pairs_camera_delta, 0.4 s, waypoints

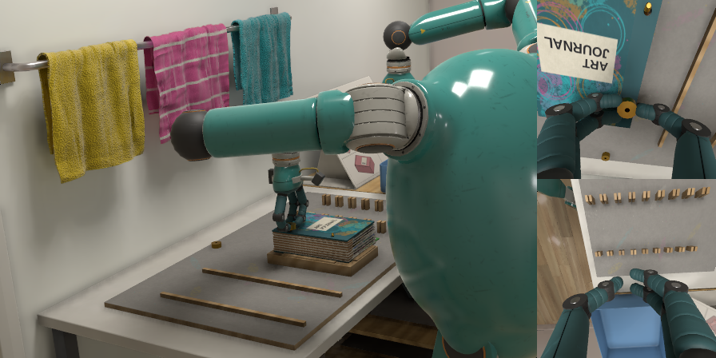R 329 -120 1997, 7 96 25, -84 -9 54, 8, tips 0 -13 145, 12 13 147, -12 12 146. L 48 109 1747, 7 96 26, -42 26 -87, 15, tips 0 19 130, 12 -14 130, -12 -13 130. Base. Camera 655, -7 -96 -26

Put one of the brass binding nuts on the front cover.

R: position x=+0 y=+0 z=+0 grip=+1 thumb thumb_x=+0 thumb_y=+0 thumb_z=+0 index index_x=+0 index_y=+0 index_z=+0 middle middle_x=+0 middle_y=+0 middle_z=+0 | L: position x=+0 y=-2 z=-1 rotation rx=-0.8 ry=-11.8 rz=-3.2 grip=+2 thumb thumb_x=+0 thumb_y=+2 thumb_z=+0 index index_x=+0 index_y=-2 index_z=+0 middle middle_x=+0 middle_y=-2 middle_z=+0 | base forward=+0 left=+0 turn_left=+0.0
